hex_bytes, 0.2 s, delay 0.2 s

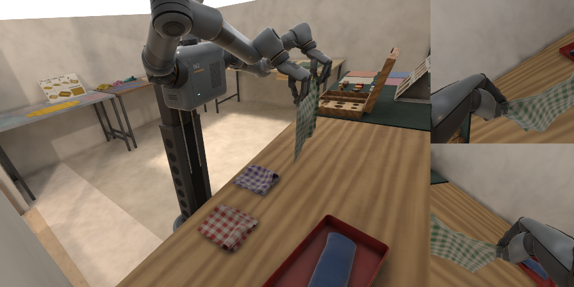R 272 250 753, 5 100 7, 80 1 -60, 0, tips 17 42 123, 24 53 126, 6 48 125, -13 48 121. L 423 251 949, -6 99 -8, -80 0 60, 0, tips 15 -42 124, 24 -52 125, 6 -52 125, -13 -48 121. Base. Camera 1379, -5 47 88, 99 11 0

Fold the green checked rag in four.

7D97B288B7EE7D1800FFF8008008008008008008008008008008008007DA8478B27FB7D8800FFF800800800800800800800800800800800800800800800
